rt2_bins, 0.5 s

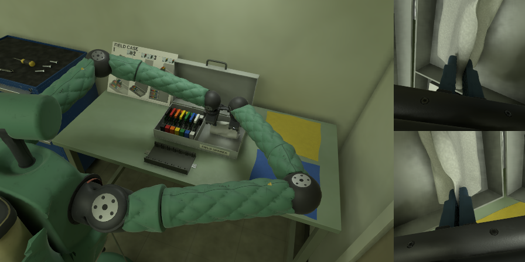R 773 -474 931, 39 5 -92, 92 0 39, 3. L 771 -370 930, 39 -5 -92, -92 0 -39, 10. Base. Camera -252 -603 1835, 70 22 -68, 33 -94 3

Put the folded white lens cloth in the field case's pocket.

0 104 128 111 129 108 128 255 103 128 111 129 108 128 243 128 128 128
